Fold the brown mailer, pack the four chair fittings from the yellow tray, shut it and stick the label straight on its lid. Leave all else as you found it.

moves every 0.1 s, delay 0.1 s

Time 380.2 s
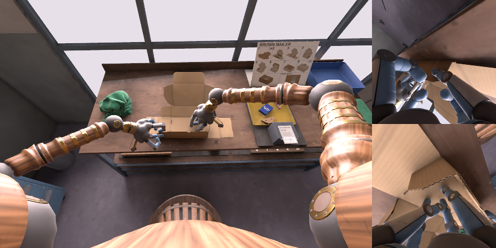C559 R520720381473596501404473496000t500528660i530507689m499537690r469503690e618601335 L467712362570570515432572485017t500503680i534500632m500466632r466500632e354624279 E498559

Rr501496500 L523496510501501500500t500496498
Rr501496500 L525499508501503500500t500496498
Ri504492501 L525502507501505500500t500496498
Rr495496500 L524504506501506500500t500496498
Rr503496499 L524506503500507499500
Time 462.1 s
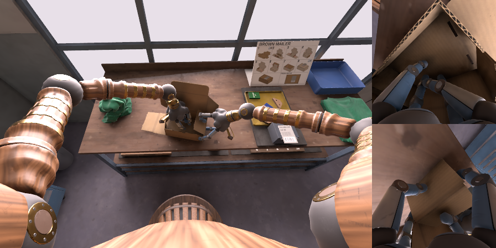C559 R527711375432572515430430515052t500462678i586501682m500533632r412498682e643609305 L496719386525597498404525508000t500473660i532495689m499464690r469496689e400600341 E498559

Rt500505501i485499501r517502501 Lr491502503
Rt500508502 Lm500501500
Rt500509502i485499501 Lt500500499i503510501
Rt500509501r516502501 Lt500500499m500501500
Rt500508498 Lr488502502
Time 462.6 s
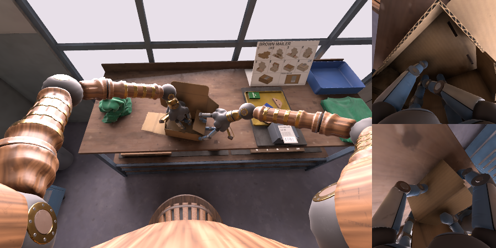C559 R528711375432572515429431515047t500466681i586502682m500533632r413500681e643609306 L496719386525597498404525508000t500472660i532495689m499463690r471496690e400600342 E498559

Rt500506496i485497501r515499501 Lt500496497
Lt500497498r487502502
Lt500496497i505510501m500502500
Rt500497498 Lt500499499r486502502
Rt500497497 Lm500503499
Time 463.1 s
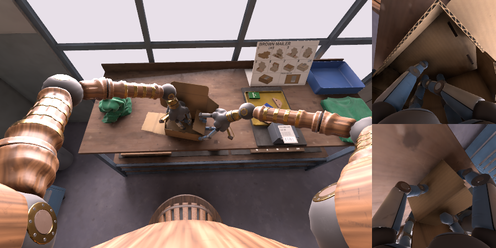C559 R528711375432572515429431515047t500466680i586502682m500533632r413500681e643609305 L496719386525597497404525509000t500471659i531495689m499462691r471496689e400600341 E498559

Rt500497497 Lm500505499r485502502
Ri485499501r515501501 Lt500499499
Rt500503500r515502501 Lm500502500r484502502
Rt500511502 Lm500503499r483502501
Lt500500499m500504499
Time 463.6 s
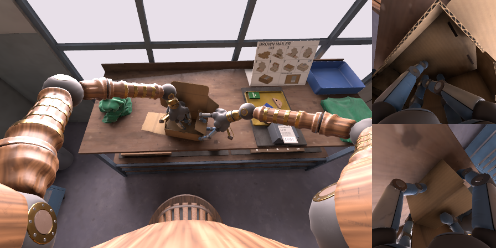C559 R527711375432572515430430515052t500462678i586501682m500533632r413499681e643609305 L496719386525597497404525509000t500472660i531495689m499463691r471496689e400600342 E498559

Rt500508501
Rt500504500i484499501r517501501 Lm500502500r484502501
Rr519501501 Lt500497497r479502502
Lt500498499i507509502m500503499r487502502
Ri484499501r521502501 Lt500499499m500504499
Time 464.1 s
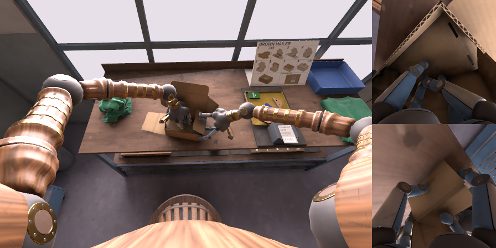C559 R528711375433573514429431515047t500466681i586502682m500533632r410500681e643608306 L496719385525597497404525509000t500472660i529495689m499463691r465496688e400600342 E498559

Li509509502r489502503
Lm500502500r490502503
hold
Li510509502m500503499
Lm500504499r489502503
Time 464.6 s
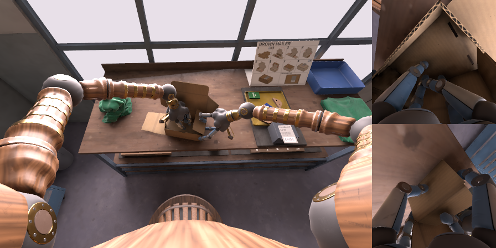C559 R528711375433573514429431515047t500467681i586502682m500533632r411500681e643608306 L496719385525597497404525509000t500473660i531495689m499464690r467496688e400600342 E498559

Li510509502
R496501500 Lm500502500r482503504
R497506499 Lr484503504
R499511499500499500500e496507500 Lm500503499r485503504
R500515498e495508501 Lr487503503
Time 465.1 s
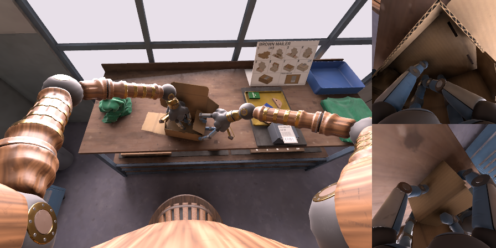C559 R528712376433573514429431515043t500470680i586505682m500533632r413504681e643609306 L496719386525597498404525508000t500473660i531495689m499464690r469496689e400600342 E498559

R500518498500500499500e494512498 Li510509502r488503503
R501518498r518496501e495513497 Lm500502500
R502516498499499499500 Lm500502500
R502515498r518496501 Lm500502500r486503502
Rt500501500 Lt500498499m500504499r488503502
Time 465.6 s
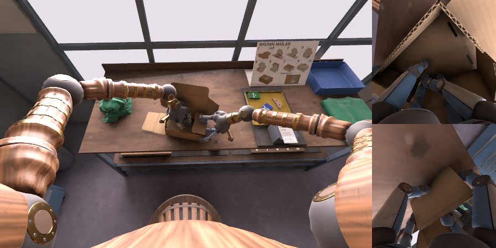C559 R529717376433573514429431515046t500470680i586507681m500536627r414506681e642612305 L496719386525597498404525509000t500473660i532495689m499464690r470496689e400600342 E498559

R500511498t500503501 Lr485503502
Lt500499499
L497511497499499501500m500503499
L494496494498496500500t500501501m500502499r488504503e494495499
L491479490496493499500t500502502r489504503e484486498
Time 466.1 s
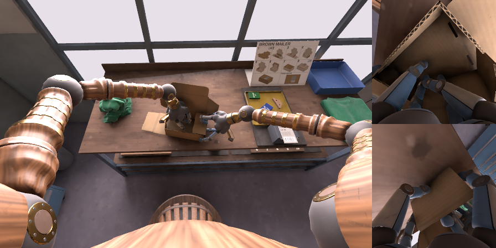C559 R529717375433573514429431515044t500472681i586507681m500536626r414506681e642612305 L495718385525597497403525505000t500473660i536501691m499465690r462497691e398599341 E498559

R500510498500500499500 L492465491494489498500i502500501e480483497
L495461492493486497500i494493499r508498498e480484496
L499464495493485496500t500500501i492492498m500502500e484487496
L502469497492484496500i493494498m500502500r509497498
L503472499492483497500t500499499
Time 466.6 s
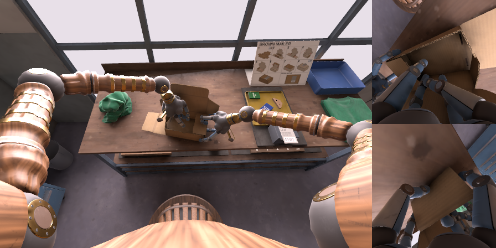C559 R530717374433573514429431515044t500472681i586507681m500535626r415506681e643612304 L494700381532594493407530477000t500474662i533496690m499465690r465497690e388591339 E498559

L507473498492483496500t500496496
L513474497492484496500r501500500e496495499
L521476495493485495500t500499499e502497502
L530484494494488495500t500499499e509503504
L533495493495492494500e513511504
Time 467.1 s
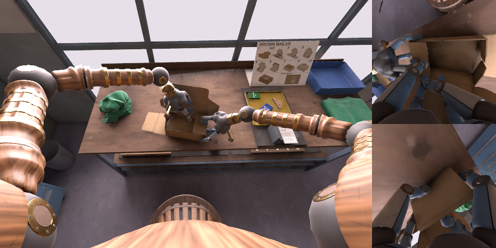C559 R530717374433573514429431515044t500472681i586507681m500535626r415506681e643612304 L504687379542591492421531447000t500473661i532495689m499465690r468496690e388589339 E498559

L527513494497496494500t500499499
L516525496498499495500
L504526498
L494522500500500498500
L491519501e498513494
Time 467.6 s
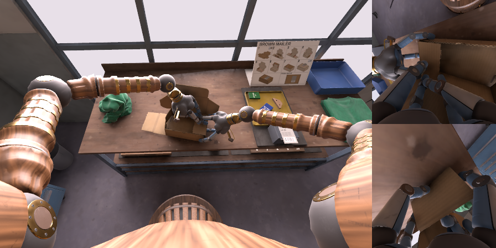C559 R530717374433573514429431515044t500472681i586507681m500536626r415506681e642612304 L511697377548587489425534443000t500473661i532495689m499465690r468496690e392600337 E498559

L491519501e499511495
L494520501500500499500e501512495
L495520501
L498520500
L502520499m500503500
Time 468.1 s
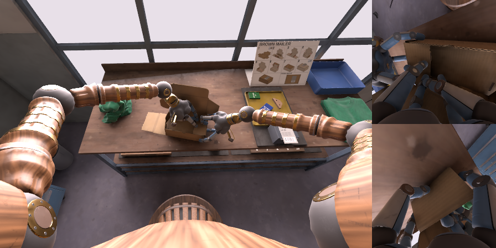C559 R530717374433573514429432515043t500472681i586507681m500535626r415507681e643612304 L508708378549586489426535443000t500473661i532495689m499465690r468496690e392607335 E498559

R499509498 L507518497
L510517496t500499499m500504500
L516521494e520509505
L522523493m499502499
L525524492t500498498m499502499
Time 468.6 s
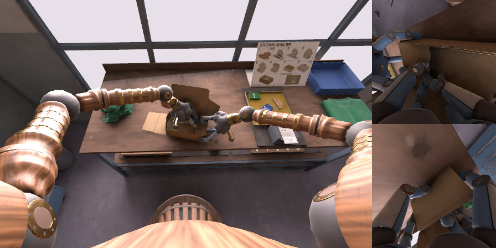C559 R531717376433573515428432515044t500472681i586506682m500535627r414505681e644612305 L512711380552585490427538443000t500476664i530497689m499470690r468496690e395610335 E498559

R502502501500500500500 L502501501500500500500i501496501m500499499 B500500500
L501502501i502494501m502496500
L505502501i503496501m501498499
Ri483496501 Lm501500499
R500503498 Li504496501
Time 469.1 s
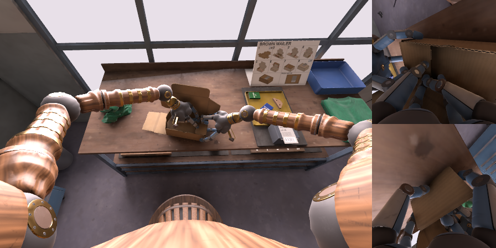C559 R530716374433573515429432515044t500471682i586505682m500535628r415505681e643611303 L511711378553584489428538443000t500474662i529496689m499467688r468496690e394611332 E498559

Li504496501
R499503498 Lt500499499m500499500
Li506498501m500500501
hold
L500497498500500501500t500497498i506499501m500505499
